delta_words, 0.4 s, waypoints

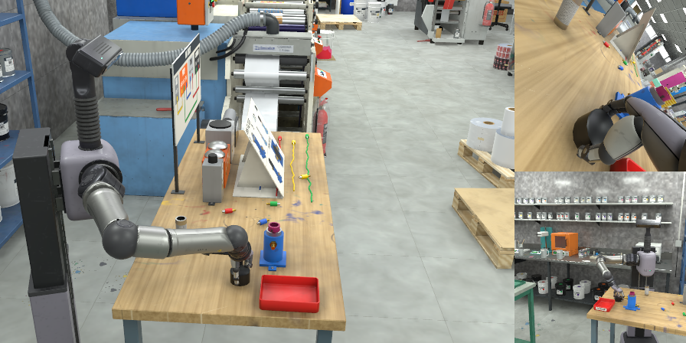R -31 923 1366, 0 100 0, 26 0 97, 51, tips 13 7 104, 20 71 106, 5 71 106, -9 37 47. Base. Camera 945, 1 40 92, 100 -2 0

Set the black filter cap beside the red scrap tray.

R down 2 tipaway 0 close 14t501515499i499492499m500493499r500500500 B500500500
